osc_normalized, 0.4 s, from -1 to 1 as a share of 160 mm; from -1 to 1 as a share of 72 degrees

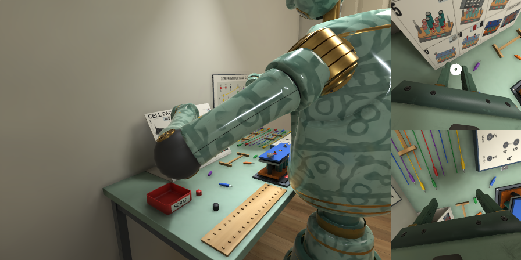R 421 -378 157, 0 0 -100, -99 12 0, 92. L 502 110 110, 37 -44 -82, -76 -65 1, 26. Base. Camera 11 724 388, 57 -79 -22, -82 -58 -5

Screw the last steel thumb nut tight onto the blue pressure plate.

[0.000, 0.000, 0.000, 0.000, 0.000, 0.000, -0.67, -0.378, -0.403, 0.153, 0.003, -0.006, -0.071, 0.71, 0.000, 0.000, 0.000]
